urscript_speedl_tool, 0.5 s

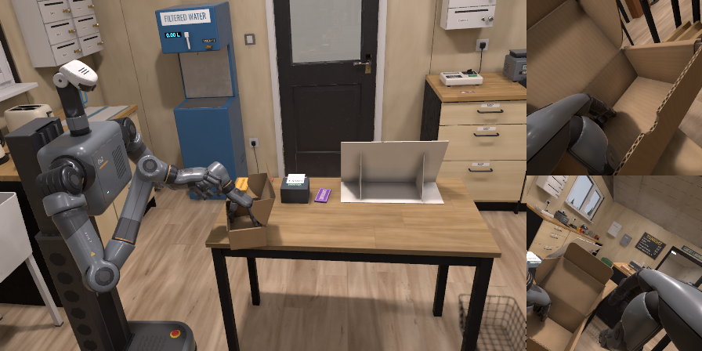R -232 648 1216, 41 90 14, 90 -43 8, 40, tips 16 19 123, 26 75 125, 6 75 124, -15 75 121. L -153 878 1385, -4 100 0, -96 -4 26, 88, tips 18 1 124, 29 -103 125, 6 -105 124, -17 -100 122. Base. Camera 1725, -4 44 90, 100 8 0

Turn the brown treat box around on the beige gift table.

speedl(in_tool([0.000, 0.000, 0.000, 0.00, 0.00, 0.00]), a=5) # right
rq_move(149) # right
set_thumb([0.000, 0.000, 0.000]) # right
set_index([0.000, 0.000, 0.000]) # right
set_middle([0.000, 0.000, 0.000]) # right
set_ring([0.000, 0.000, 0.000]) # right
speedl(in_tool([-0.042, -0.007, 0.000, 0.00, -0.01, 0.43]), a=5) # left
rq_move(0) # left
set_thumb([0.000, 0.000, 0.000]) # left
set_index([0.000, 0.000, 0.000]) # left
set_middle([0.000, 0.002, 0.001]) # left
set_ring([0.000, -0.004, -0.002]) # left
set_base([0.000, 0.000, 0.000])
